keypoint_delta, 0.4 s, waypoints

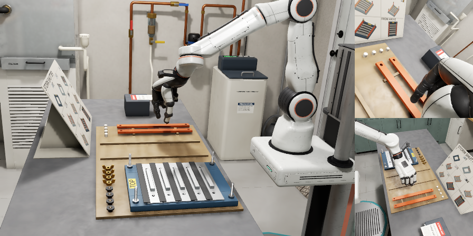R -30 538 1511, -1 100 -1, -55 1 83, 21, tips 21 37 177, 22 96 178, 8 62 106, -14 58 94, -30 56 85. Base. Camera 645, 2 34 94, 100 -5 0

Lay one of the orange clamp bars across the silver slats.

R475540553486500494515499515t500500500i500500500m501499500r499500500l500500500 B500500500
